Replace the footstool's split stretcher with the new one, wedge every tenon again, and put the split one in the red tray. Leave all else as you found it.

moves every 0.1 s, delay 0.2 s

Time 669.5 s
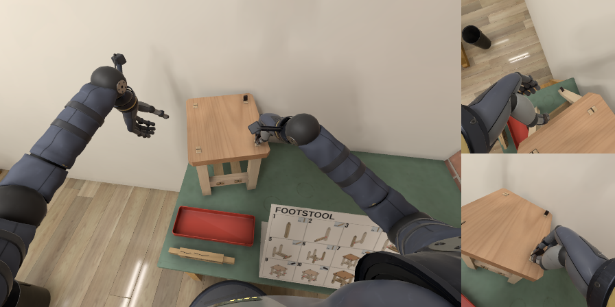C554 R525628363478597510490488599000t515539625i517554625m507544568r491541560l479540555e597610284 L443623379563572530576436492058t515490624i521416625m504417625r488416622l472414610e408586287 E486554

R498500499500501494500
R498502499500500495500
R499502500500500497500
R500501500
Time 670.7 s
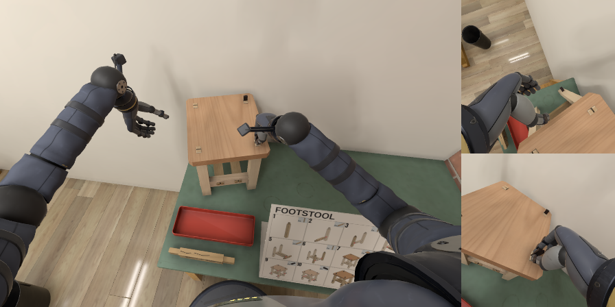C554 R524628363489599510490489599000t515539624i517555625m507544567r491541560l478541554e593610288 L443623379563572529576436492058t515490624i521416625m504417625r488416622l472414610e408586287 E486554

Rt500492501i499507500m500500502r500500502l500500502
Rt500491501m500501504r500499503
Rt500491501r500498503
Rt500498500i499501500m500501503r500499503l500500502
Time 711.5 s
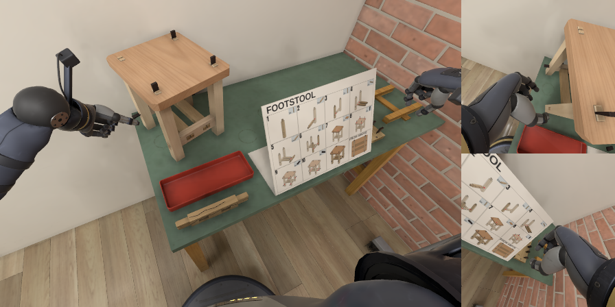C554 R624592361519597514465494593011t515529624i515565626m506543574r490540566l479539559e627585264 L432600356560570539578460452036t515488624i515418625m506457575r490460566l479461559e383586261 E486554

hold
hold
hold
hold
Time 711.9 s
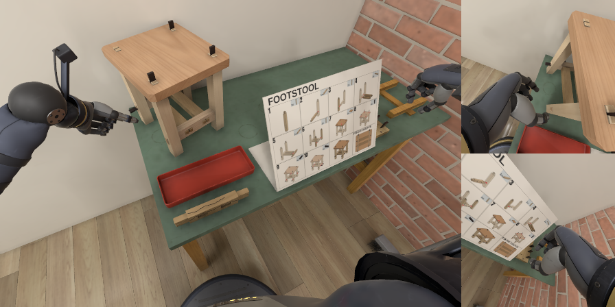C554 R624590361519597514465494593011t515529624i515565626m506543574r490540566l479539559e628584264 L433598356560570539578460452036t515488624i515418625m506457575r490460566l479461559e383584261 E486554

hold
R505510507500499500500 L504502502507502500500
R510519515500498499500 L509503503513504501500
R514525521501498498500 L511504503516505501500
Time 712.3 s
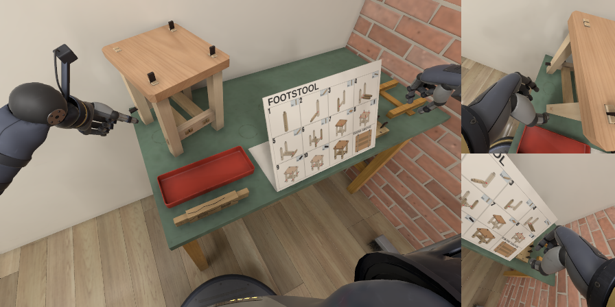C554 R624590361519597514464494593011t515529624i515565626m506543574r490540566l479539559e628584264 L433598356560570540578461451036t515488624i515418625m506457575r490460566l479461559e383585261 E486554

R516527524501499497500 L512504503516506501500
R516529525502500496500 L512505503516506501500
R516528526503500495500 L511505503516505500500
R516528527503500495500 L511504503516505500500
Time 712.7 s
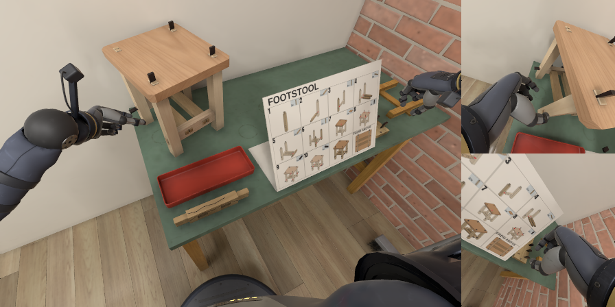C554 R630601370522597514462495592011t515529624i515565626m506543574r490540566l479539559e628583267 L438600358562560550574475438036t515488624i515418625m506457575r490460566l479461559e383589255 E486554

R516527528503500496500 L511504503516505501500
R516527528503500497500 L512504503516505501500
R516526529 L511504503515505500500
R516526529502500499500 L507503502510503500500
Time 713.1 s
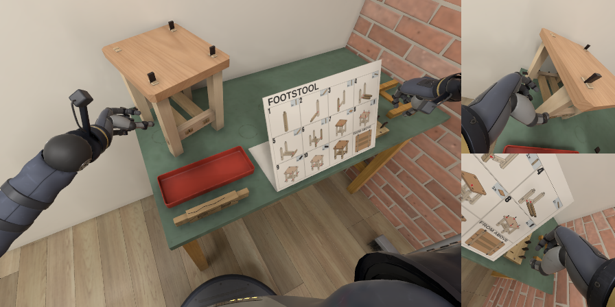C554 R637613382527595518462494592011t515529624i515565626m506543574r490540566l479539559e626582274 L443601359566549557569492428036t515488624i515418625m506457575r490460566l479461559e385595249 E486554

R513526529502499498500
R508526527501498497500
R503524524501497496500
R497521520501496494500
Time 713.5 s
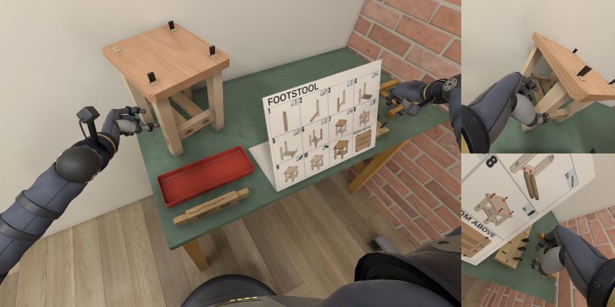C554 R644624394529594520461493592011t515529624i515565626m506543574r490540566l479539559e620584286 L445601360568542560566500425036t515488624i515418625m506457575r490460566l479461559e387600246 E486554

R493517515501495493500
R495509508
L500500499
hold
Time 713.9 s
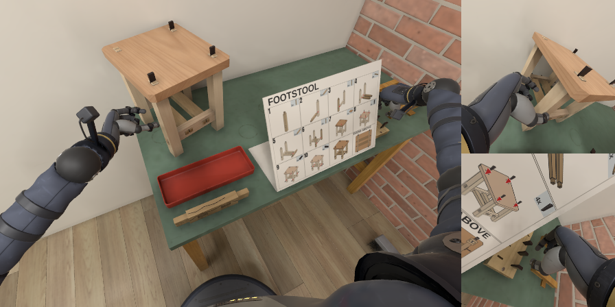C554 R643632402535591522455496589011t515529624i515565626m506543574r490540566l479539559e613585296 L445602360568542560566500425036t515488624i515418625m506457575r490460566l479461559e387600246 E486554

hold
L506504506
L512508512e510505513
L515509514
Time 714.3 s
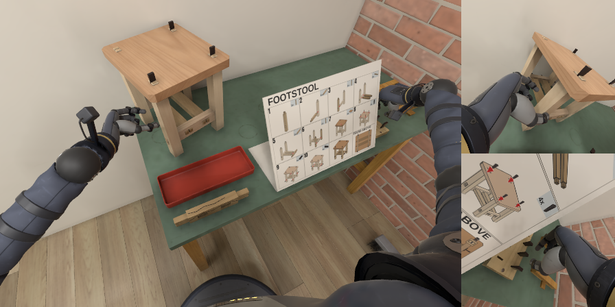C554 R643632402535591522455496589011t515529624i515565626m506543574r490540566l479539559e612586297 L445602360568542560566500425036t515488624i515418625m506457575r490460566l479461559e387600246 E486554

L514508513
L512508510
L510506508
L506503504
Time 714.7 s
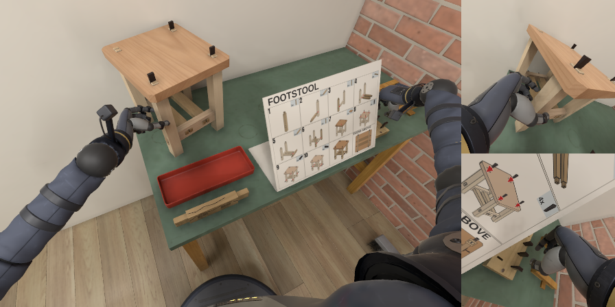C554 R643633402535591522455496589011t515529624i515565626m506543574r490540566l479539559e612586297 L451605366568542560566500425036t515488624i515418625m506457575r490460566l479461559e392603251 E486554

hold
hold
L499500500
Lt500496500i500504500
Lt500495500i500505500
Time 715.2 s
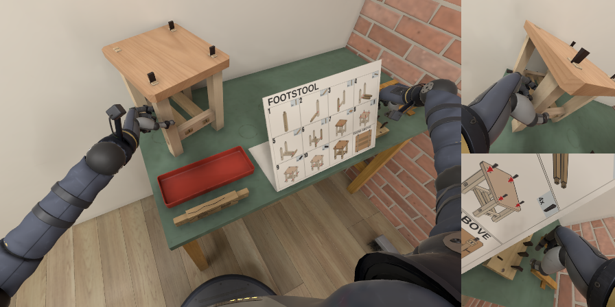C554 R643633402535591522455496589011t515529624i515565626m506543574r490540566l479539559e612586297 L453607367568542560566500425036t515488624i515418625m506457575r490460566l479461559e395605253 E486554

Lt500495500
Lt500496500i500505500
Lt500496500i500505500
Li500505500
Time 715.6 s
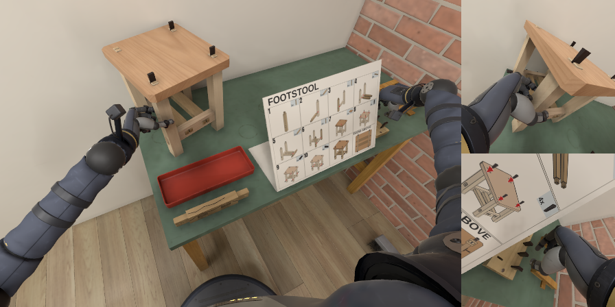C554 R643633402535591522455496589011t515529624i515565626m506543574r490540566l479539559e612586297 L453607368568542560566500425028t515483624i515423626m506457575r490460566l479461559e395605253 E486554

Lt500496500i500505500
Lt500496500i500505500
Lt500496500i500505500
Lt500496500i499500500
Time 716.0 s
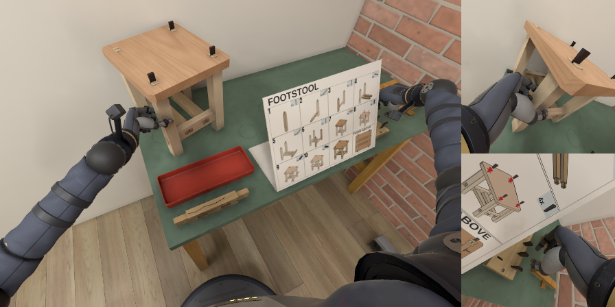C554 R643633402535591522455496589011t515529624i515565626m506543574r490540566l479539559e612586297 L453607368568542560566500425022t515480624i515428626m506457575r490460566l479461559e395605253 E486554

Lt500501500i500502499
Lt500490498i501512497m500500498r500500499
Lt501480494i503523493m500500497r500500497l500499498
Lt502472491i504530490m500500497l501500497
Li504528490m500500497r500500497l501499497
Li505528490m500500497r500500497l501499498
Lm500500497r500500497l501500498
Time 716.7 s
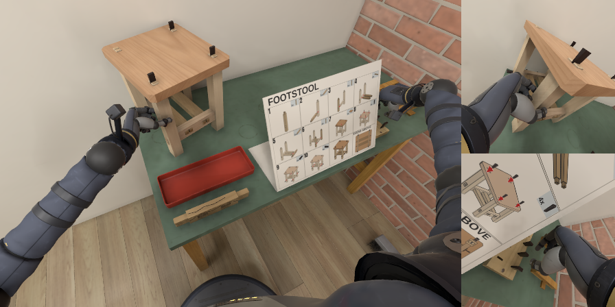C554 R643633402535591522455496589011t515529624i515565626m506543574r490540566l479539559e612586297 L453607368568542560566500425017t515476624i514431625m506457572r490460564l479461557e395605253 E486554

Lm500500497r500500497l500500498
hold
Lm500500497r500499497l500500498
hold
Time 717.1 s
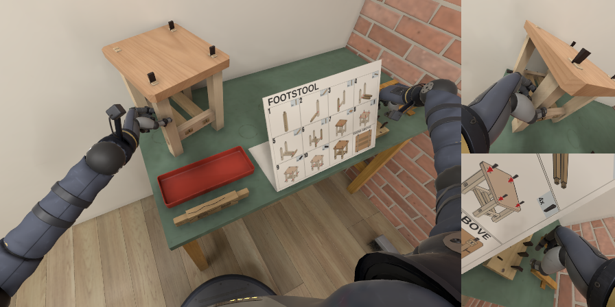C554 R643633402535591522455496589011t515529624i515565626m506543574r490540566l479539559e612586297 L453607368568542560566500425017t515476624i515431625m506457568r490460560l479460554e395605253 E486554

Lm500500497r500499498l500499498
L499500499
Lm500499498r500499498
hold
Lm500499499l500499499
Lm500499499r499499499
R499503500
R499510500500501499500
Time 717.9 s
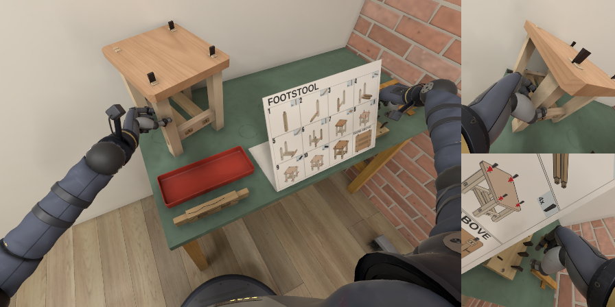C554 R643633402535591522455496589011t515529624i515565626m506543574r490540566l479539559e612586297 L453607368568542560566500425018t515476624i515431625m507455563r490458556l478459551e395605253 E486554

R499515499
R499515499
R499512499
R500510500
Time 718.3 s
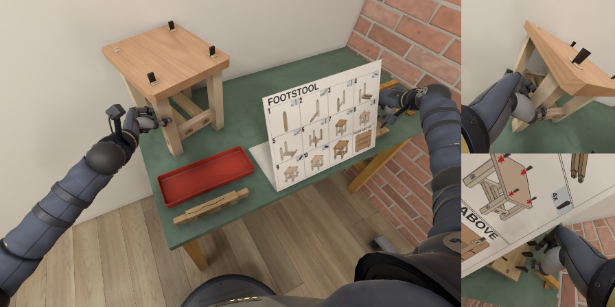C554 R642637402536591522456496590011t515529624i515565626m506543574r490540566l479539559e611587297 L453607368568542560566500425018t515476624i515431625m506455563r490458556l478458551e395605253 E486554

R500507500
hold
hold
hold
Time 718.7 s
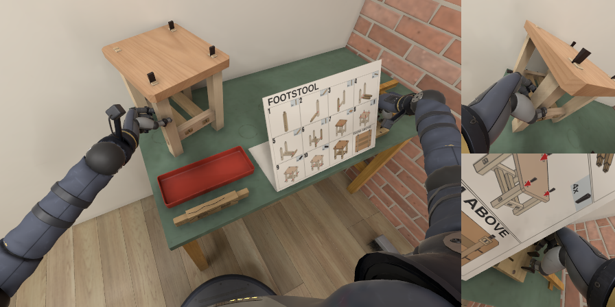C554 R642641402536591522456496590011t515529624i515565626m506543574r490540566l479539559e609588298 L453607368568542560566500425018t515476624i515431625m506455563r490458556l478458551e395605253 E486554

hold
Rt500503501i500495500
Rt499504501
Ri500494500
Rt500506500i501494500
Rt500506500i501494500
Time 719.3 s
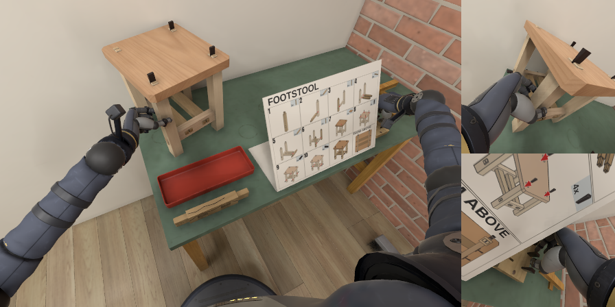C554 R642641402536591522456496590006t515531625i515561626m506543574r490540566l479539559e609588298 L453607368568542560566500425018t515476624i515431625m506455563r490458556l478458551e395605253 E486554

Rt500506500i501494500
Rt500506499i501494499
Rt500503499i500497499
Rt501507497i501493497m500500499r500500499l500500499
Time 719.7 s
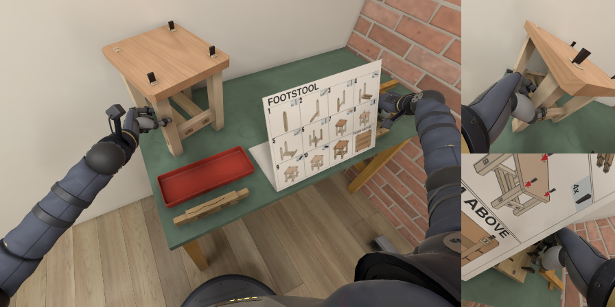C554 R642641402536591522456496590000t515537625i516555626m506543574r490540566l479539559e609588298 L453607368568542560566500425018t515476624i515431625m506455563r490458556l478458551e395605253 E486554

Rt501511496i501489496m500500497r500500497l501500497
Ri502489496
Rm500500497r500500497l501501497
Rm500500497r500500497l501501497
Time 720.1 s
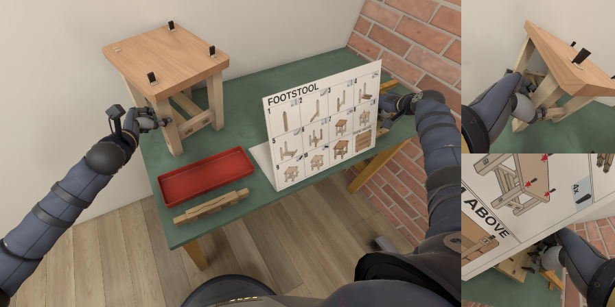C554 R642641402536591522456496590000t515538624i516554626m506544572r490540564l479539558e609588298 L453607368568542560566500425018t515476624i515431625m506455563r490458556l478458551e395605253 E486554

Rm500500497
Rm500500497r500500497l500500498
R500498500m500500497r500500497l500500498
R500490500
R500480499t501509497i501491497m500500497r500501498l500501498
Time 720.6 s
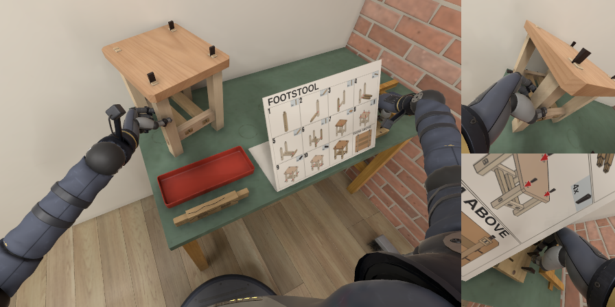C554 R642641402536591522456496590000t515538624i516554626m506544568r491540561l479540554e609588298 L453607368568542560566500425018t515476624i515431625m506455563r490458556l478458551e395605253 E486554

R499472498501501500500m500500497r499501498
R499466497502501502500
R498460493504503506500m500501498r499501499l500501499
R498455489506505510500
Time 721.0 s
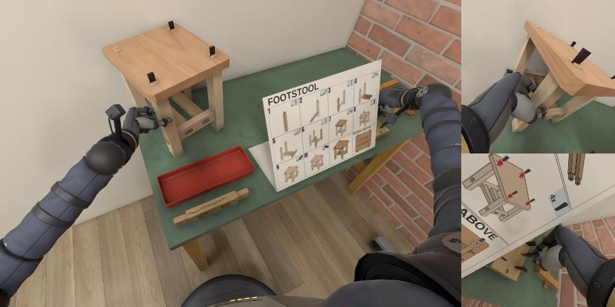C554 R642634401536590522456495590000t515538624i516554626m507544565r490541558l479540552e612587296 L453607368568542560566500425018t515476624i515431625m506455563r490458556l478458551e395605253 E486554

R496452487507507512500t501508498i501492497r500502499
R494451487507508513500
R491451488507508512500
R489451489507508512500m500500501
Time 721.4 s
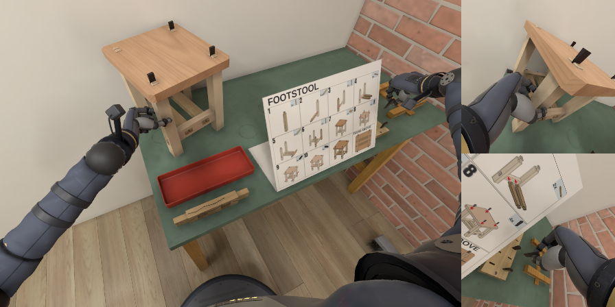C554 R641615398527592528464483592000t515538624i516554626m507545563r490542557l478541551e619584288 L453607368568542560566500425018t515476624i515431625m506455563r490458556l478458551e395605253 E486554

R486452489507509512500
R483453490506509512500
R479455492506510512500
R474457494505510512500
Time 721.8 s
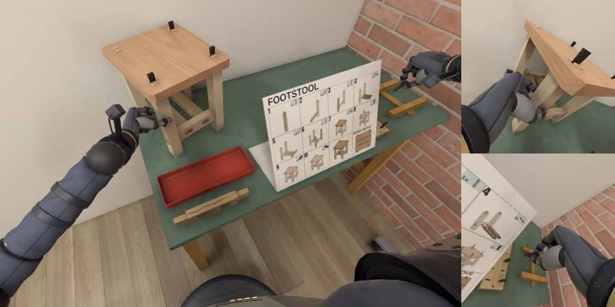C554 R636595393514593535480468593000t515538625i516554626m507545563r490543556l478541551e624582280 L453607368568542560566500425018t515476624i515431625m506455563r490458556l478458551e395605253 E486554

R468462495503510512500
R464465497502510511500
R459471499502509510500e494498515
R456476501501508509500e491499519
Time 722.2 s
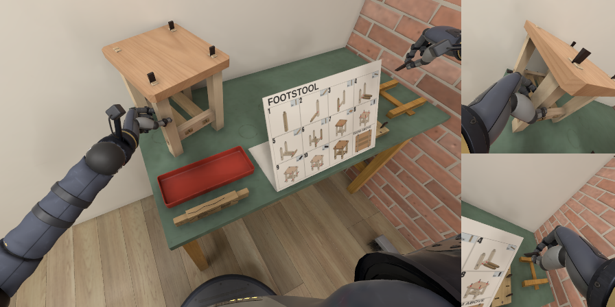C554 R624577391504591540500460591000t515538625i516554626m507545564r490543556l478541551e624582280 L453607368568542560566500425018t515476624i515431625m506455563r490458556l478458551e395605253 E486554

R452483502499507509500
R451489502498506508500
R450494503498505507500
R449498503498504507500
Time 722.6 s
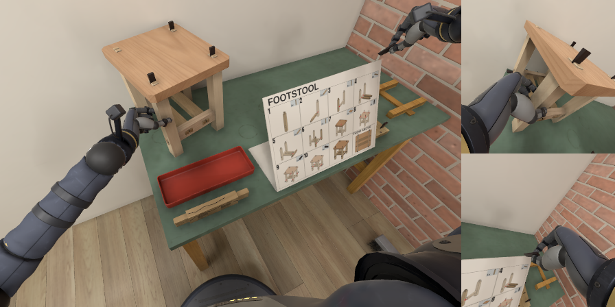C554 R606566391496591541517460590000t515538625i516554626m507545564r490543556l478541551e621581288 L453607368568542560566500425018t515476624i515431625m506455563r490458556l478458551e395605253 E486554

R449501502498503506500
R449503501498502506500
R449505500499502506500
R450507498499502506500
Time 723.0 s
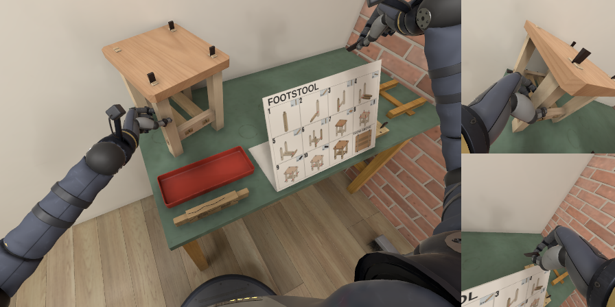C554 R584565392490592539527465590000t515538625i516554626m507545564r490543556l478541551e613583298 L453607368568542560566500425018t515476624i515431625m506455563r490458556l478458551e395605253 E486554

R450507496499501506500
R450507494500501506500
R450508491501501506500
R451507489502501506500
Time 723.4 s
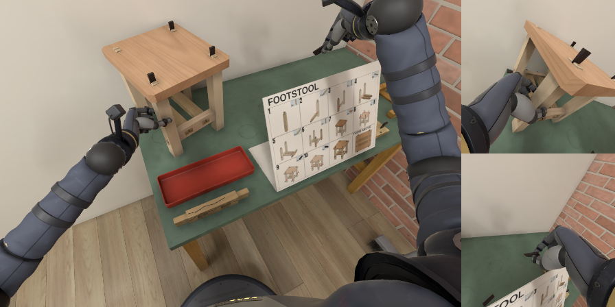C554 R562568391483591538532469589000t515538625i516554626m507545564r490543556l478541551e601587306 L453607368568542560566500425018t515476624i515431625m506455563r490458556l478458551e395605253 E486554

R452507487503501506500
R452507485504501507500
R453507482505501508500
R454507480505502508500e474516498
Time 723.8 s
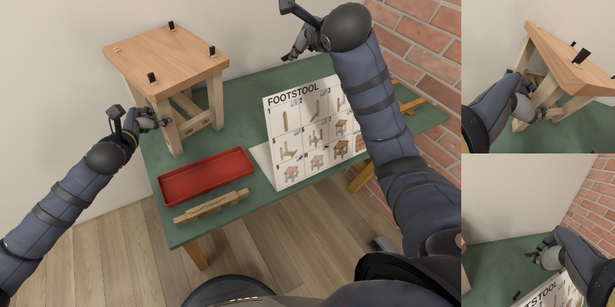C554 R538571386475587542537469588000t515538625i516554626m507545564r490543556l478541551e586595310 L453607368568542560566500425018t515476624i515431625m506455563r490458556l478458551e395605253 E486554

R454508478506502508500t502508497e474516496
R455509477507502509500e473518493
R456512476507503509500e472521488
R457515476507504510500e471522484
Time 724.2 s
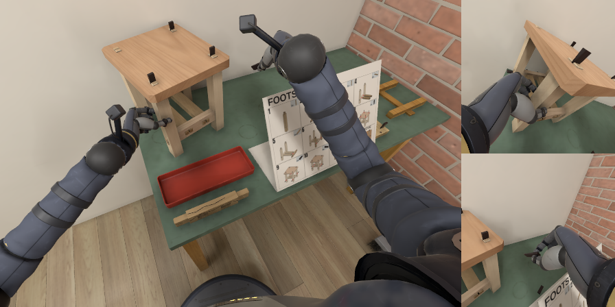C554 R521574379467581549543467584000t515538625i516554626m507545564r490543556l478541551e578600309 L453607368568542560566500425018t515476624i515431625m506455563r490458556l478458551e395605253 E486554

R458520477508505512500e474524479
R461525478508505513500e477525474
R465532480507506514500e482525468
R471539484507507515500e487523465
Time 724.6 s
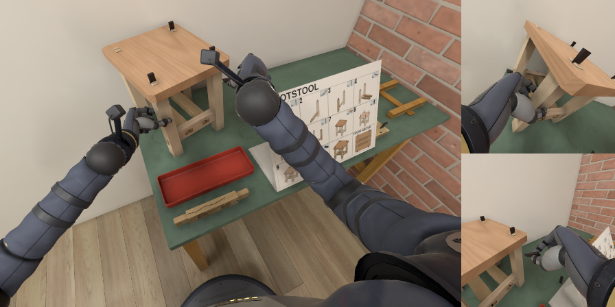C554 R502580370459569559553465578000t515538624i516554625m507545564r490543556l478541551e566610303 L453607368568542560566500425018t515476624i515431625m506455563r490458556l478458551e395605253 E486554

R479545491505507516500e498518469
R488550498504506516500e504514474
R496551504502505515500e508511477
R502551509500504514500e508508479
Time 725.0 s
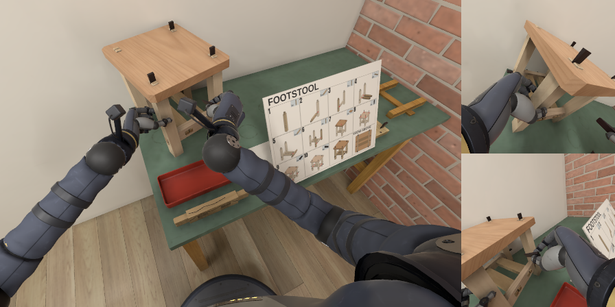C554 R489595364452553570567471569000t515538624i516554625m507545564r490543556l478541551e561619290 L453607368568542560566500425018t515476624i515431625m506455563r490458556l478458551e395605253 E486554

R507548512499503513500e509505484
R509545514499502511500e509503488
R509538514499501509500e507502493
R509532512499501508500e506501496
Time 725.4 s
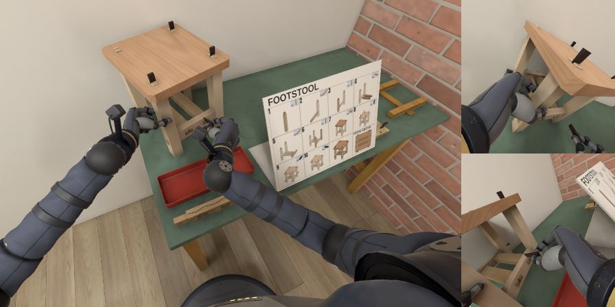C554 R489616367446542573576485564000t515538624i516554625m507545564r490543556l478541551e564623281 L453607368568542560566500425018t515476624i515431625m506455563r490458556l478458551e395605253 E486554

R508525510499501506500
R506519509499500505500
R498512512502500505500
R490507514504500505500
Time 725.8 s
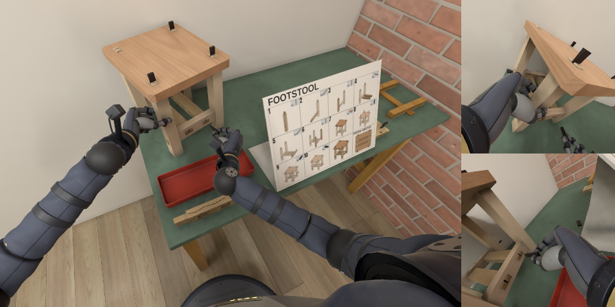C554 R492630373443536574578495563000t515538624i516554625m507545564r490543556l478541551e566623278 L453607368568542560566500425018t515476624i515431625m506455563r490458556l478458551e395605253 E486554

R490502509504500503500
hold
R500499499500500500500
hold
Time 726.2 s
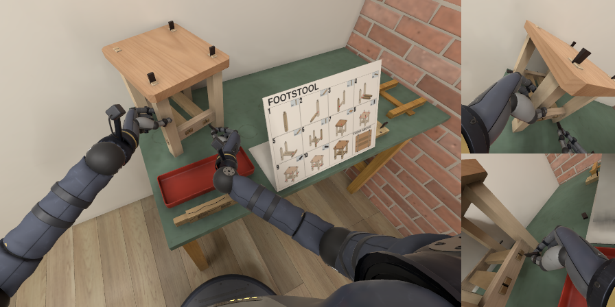C554 R490634377441529575578498563000t515538624i516554625m507545564r490543556l478541551e563623280 L453607367568542560566500425018t515476624i515431625m506455563r490458556l478458551e395605253 E486554

hold
hold
R499499502499502501500
R497499503499503502500
R496499504499504503500
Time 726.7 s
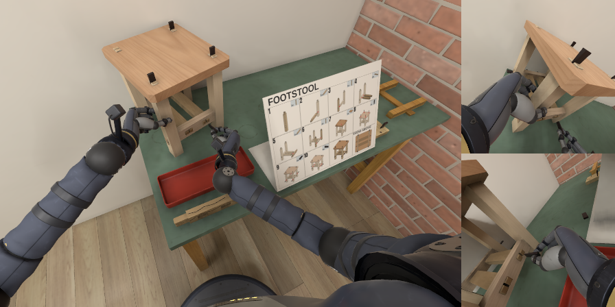C554 R490634377441529575578498563000t515538624i516554625m507545564r490543556l478541551e563623280 L453607368568542560566500425018t515476624i515431625m506455563r490458556l478458551e395605253 E486554

R496500504498504503500
R496499503
R497499503
R497499503500501500500
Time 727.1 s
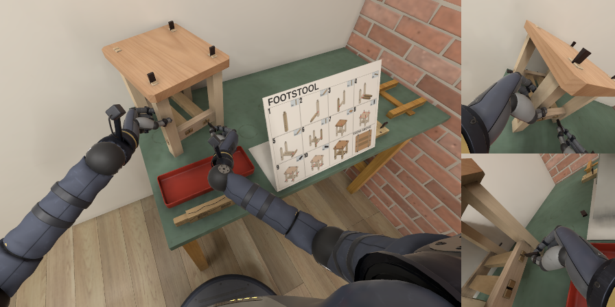C554 R488633379444528578581503558000t515538624i516554625m507545564r490543556l478541551e558623280 L453607368568542560566500425018t515476624i515431625m506455563r490458556l478458551e395605253 E486554

R497500503
R497500503
R498500503
R498498503497500498500
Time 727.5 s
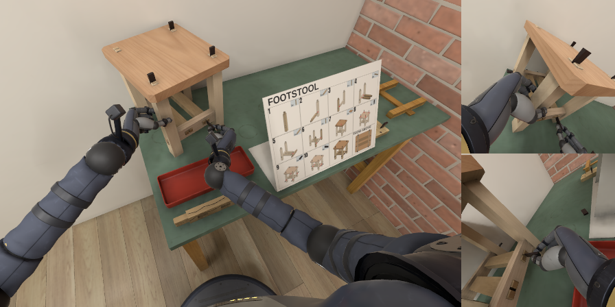C554 R487633380444528578582503557000t515538624i516554625m507545564r490543556l478541551e556623281 L453607368568542560566500425018t515476624i515431625m506455563r490458556l478458551e395605253 E486554

R497496503495500496500e497497508
R496495503493500494500
R496496503493500493500
R497497502495500496500
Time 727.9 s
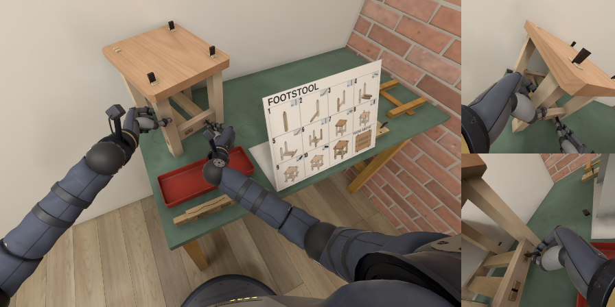C554 R486633382445533577582502557000t515538624i516554625m507545564r490543556l478541551e555622283 L453607368568542560566500425018t515476624i515431625m506455563r490458556l478458551e395605253 E486554

hold
hold
hold
R499500501t502516494i503484493m500500501r500500501l500500501
